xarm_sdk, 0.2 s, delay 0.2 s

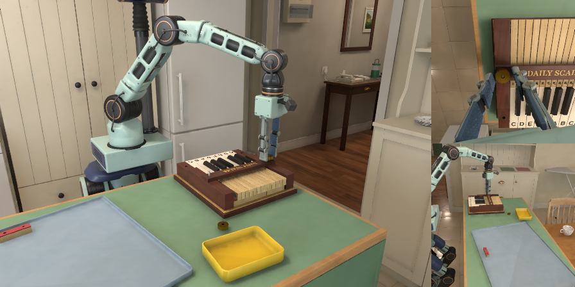R 524 294 107, -1 -1 -100, 24 -97 1, 38. Base. Camera 1254 -379 472, -79 52 -32, 55 84 0
arm.set_servo_cartesian([523.5, 294.3, 106.8, 179.7, 0.7, 14.0])
arm.set_gripper_position(235)
base.move(0.0, 0.0, 0.0)

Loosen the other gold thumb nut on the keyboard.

arm.set_servo_cartesian([523.9, 294.1, 107.0, 179.4, 0.1, -41.4])
base.move(-0.1, 0.1, 0.0)
